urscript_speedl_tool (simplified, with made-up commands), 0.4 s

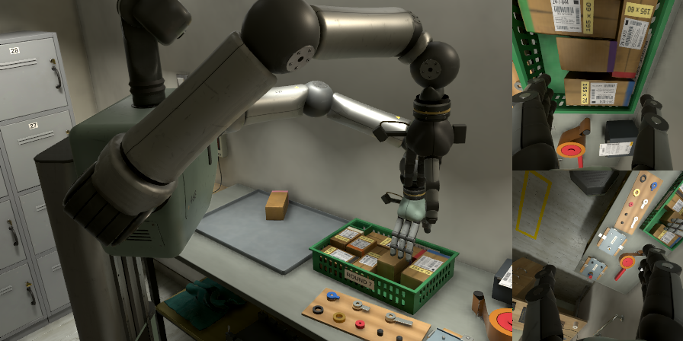R 280 392 804, 0 100 0, 18 0 98, 126, tips 0 -75 145, 23 74 147, 0 74 147, -23 74 147. L 398 732 1212, 6 100 5, 70 -8 71, 126, tips 0 77 144, 23 -75 146, 0 -75 146, -23 -73 146. Base. Camera 869, -3 37 93, 100 7 0

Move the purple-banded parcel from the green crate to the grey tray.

right: speedl(in_tool([0.000, 0.000, 0.000, 0.00, 0.00, 0.00]), a=5)
right: rq_move(0)
right: set_thumb([0.000, 0.000, 0.000])
right: set_index([0.000, 0.000, 0.000])
right: set_middle([0.000, 0.000, 0.000])
right: set_ring([0.000, 0.000, 0.000])
left: speedl(in_tool([0.105, -0.034, 0.036, 0.13, 0.01, -0.02]), a=5)
left: rq_move(0)
left: set_thumb([0.000, -0.011, 0.003])
left: set_index([0.000, 0.008, 0.000])
left: set_middle([0.000, 0.009, 0.000])
left: set_ring([0.000, 0.008, -0.001])
set_base([0.000, 0.000, 0.000])
